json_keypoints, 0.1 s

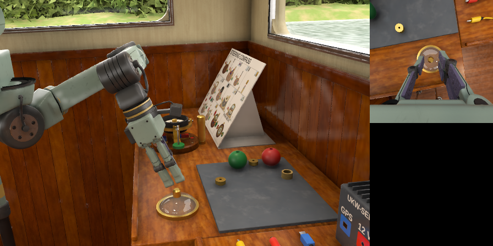R 577 -232 914, 38 -13 -91, -32 -95 0, 33. Base. Camera 437 -937 1266, 22 92 -32, 97 -25 -4
{"arm": {"points": [530.6, -217.4, 1023.6, 585.2, -207.1, 913.9, 568.3, -257.6, 913.7]}, "base": [0.0, 0.0, 0.000]}

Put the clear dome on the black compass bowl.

{"arm": {"points": [532.2, -216.7, 1013.4, 586.3, -206.2, 903.5, 569.5, -256.7, 903.3]}}
